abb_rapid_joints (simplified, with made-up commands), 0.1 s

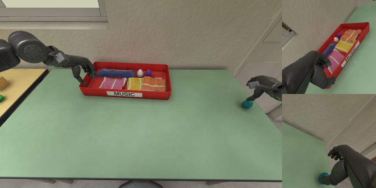R joints 111 88 -112 108 36 -48 68, 523 -522 117, 32 -14 -94, 86 -38 35, 68, tips 15 6 124, 21 88 125, 4 88 125, -13 89 122, -28 90 109. L joints 120 60 -109 103 95 -49 16, 545 239 177, 2 -8 -100, -88 47 -5, 35, tips 15 -22 124, 21 -72 125, 4 -72 125, -13 -73 122, -27 -75 109. Torso joints 208. Base. Head 0 40. Camera 140 0 514, 68 0 -74, 0 -100 0
T_ROB_R: MoveAbsJ [111.3,88.2,-111.6,107.9,36.2,-47.9,67.8], v10, fine, tool0;
T_ROB_R: g_MoveTo 67.6;
T_ROB_R: Set_thumb [14.8,5.7,124.3];
T_ROB_R: Set_index [20.9,88.3,125.4];
T_ROB_R: Set_middle [3.7,88.2,125.0];
T_ROB_R: Set_ring [-12.7,88.6,121.8];
T_ROB_R: Set_little [-27.6,89.9,109.0];
T_ROB_L: MoveAbsJ [120.5,60.3,-109.2,102.6,94.9,-49.0,15.5], v10, fine, tool0;
T_ROB_L: g_MoveTo 35.4;
T_ROB_L: Set_thumb [14.6,-21.6,124.2];
T_ROB_L: Set_index [21.0,-71.8,125.2];
T_ROB_L: Set_middle [3.7,-72.2,125.5];
T_ROB_L: Set_ring [-12.8,-72.7,121.6];
T_ROB_L: Set_little [-27.3,-74.6,109.4];
Set_torso [208.2];
Set_base [0.0,0.0,0.0];
Set_head [0.0,40.0];

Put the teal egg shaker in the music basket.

T_ROB_R: MoveAbsJ [109.8,91.2,-112.0,107.7,34.4,-45.7,68.3], v200, fine, tool0;
T_ROB_R: g_MoveTo 67.9;
T_ROB_R: Set_thumb [14.8,5.4,124.3];
T_ROB_R: Set_index [20.8,88.9,125.4];
T_ROB_R: Set_middle [3.8,88.4,125.0];
T_ROB_R: Set_ring [-12.6,89.0,121.7];
T_ROB_R: Set_little [-27.8,91.3,108.9];
T_ROB_L: Set_thumb [14.8,-21.4,124.2];
T_ROB_L: Set_index [20.9,-72.0,125.0];
T_ROB_L: Set_middle [3.7,-72.3,125.5];
T_ROB_L: Set_ring [-12.8,-72.8,121.5];
T_ROB_L: Set_little [-27.3,-74.7,109.4];
